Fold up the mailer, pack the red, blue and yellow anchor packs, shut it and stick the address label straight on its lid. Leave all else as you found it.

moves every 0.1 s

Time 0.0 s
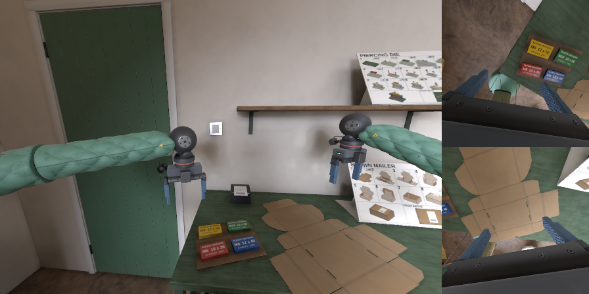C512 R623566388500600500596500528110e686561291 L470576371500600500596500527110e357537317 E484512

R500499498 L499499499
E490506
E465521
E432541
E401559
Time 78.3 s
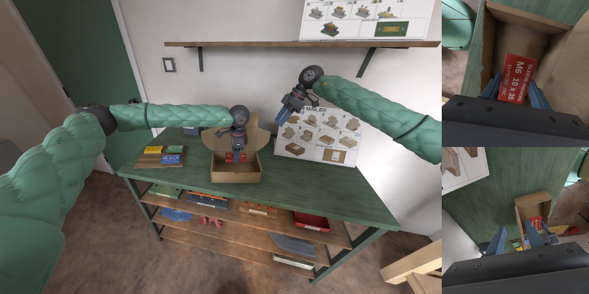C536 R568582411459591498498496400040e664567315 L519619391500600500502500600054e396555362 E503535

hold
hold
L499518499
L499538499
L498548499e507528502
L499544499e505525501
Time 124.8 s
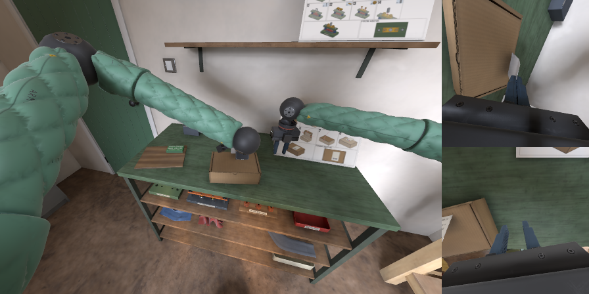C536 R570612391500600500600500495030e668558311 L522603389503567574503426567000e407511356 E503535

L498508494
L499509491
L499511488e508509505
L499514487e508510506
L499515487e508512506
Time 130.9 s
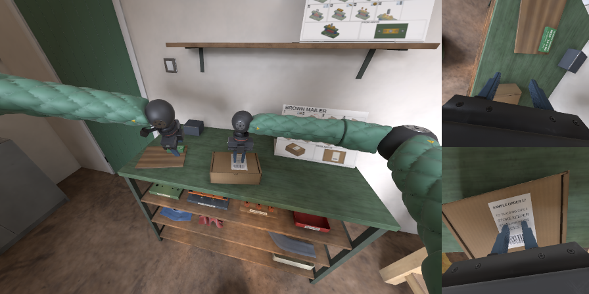C536 R523624390500600501600500495026e639564340 L455598383502591542504458591060e340517315 E503535

R501497500
R501493497
R500491480e501497499
R499493464e506496496
R499502471500500500500
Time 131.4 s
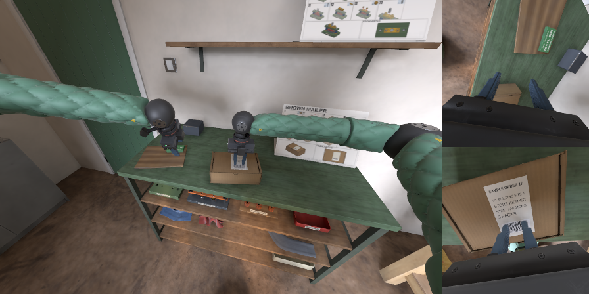C536 R522621381500600501600500495026e641561338 L455598383502591542504458591060e340516314 E503535

R500509487
R501507499
hold
R501501500
R501501499
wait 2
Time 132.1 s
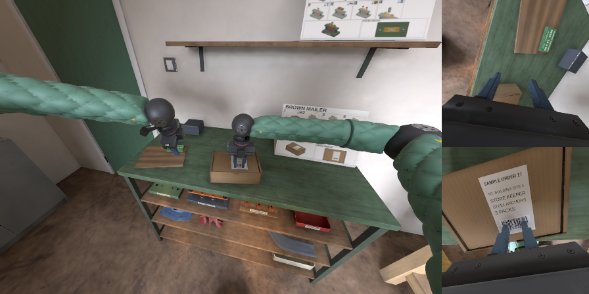C536 R522623380500600500600500495026e641563338 L455597383502591542504458591060e340516315 E503535

R502479499
R505459498500500500534
R515450495
R528458491
R541469489
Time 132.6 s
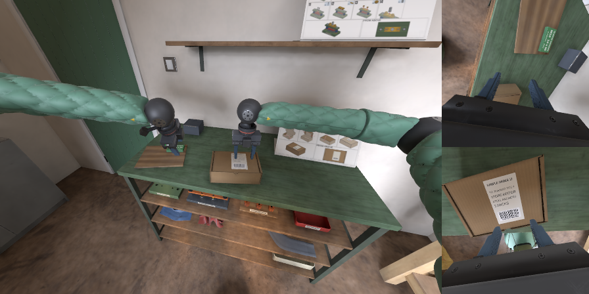C536 R526609379500600500600500495060e647555334 L455597383502591542504458591060e340516314 E503535

R548480487e534494470
R551485487e534495467
R551486487e535497464
R551486487e534498462
R550486487
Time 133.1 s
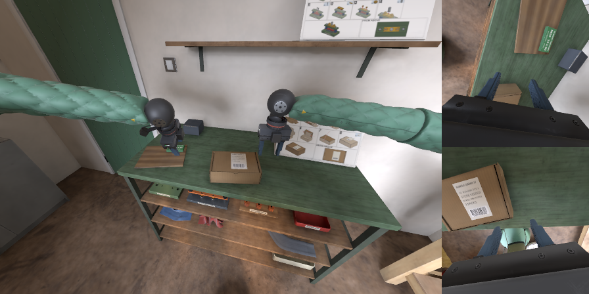C536 R553598372500600501600500495060e666552315 L455597383502591542504458591060e340516314 E503535

R551485486
R547487487
R529491492
R510496497
hold
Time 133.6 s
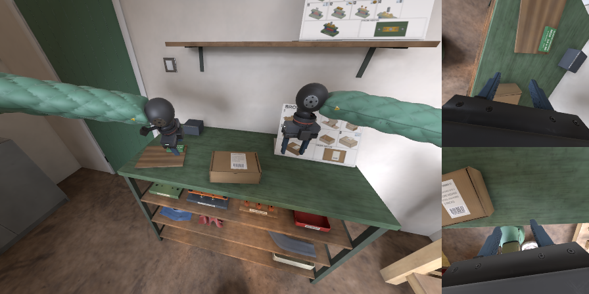C536 R571593368500600501600500495060e677552300 L455597383502591542504458591060e339516315 E503535

R498500500
hold
hold
R500498498
R500498498
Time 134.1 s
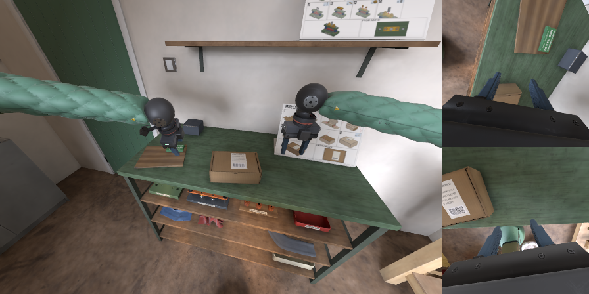C536 R571594368500600500600500495060e677552299 L455597383502591542504458591060e340516315 E503535

hold
hold
hold
hold
hold
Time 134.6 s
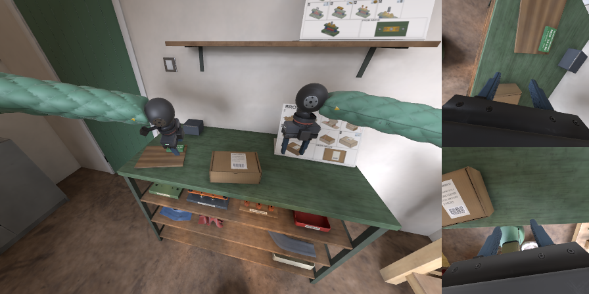C536 R571594368500600500600500495060e677552299 L455597383502591542504458591060e340516315 E503535

hold
hold
hold
hold
hold
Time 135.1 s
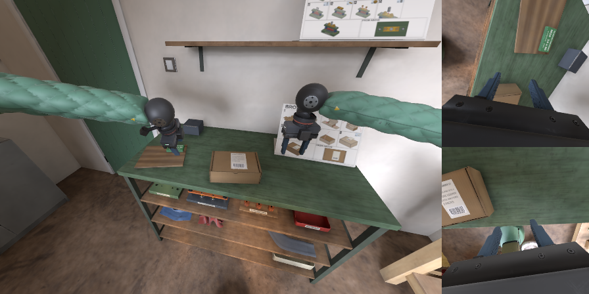C536 R571594368500600500600500495060e677552299 L455597383502591542504458591060e340516315 E503535

done
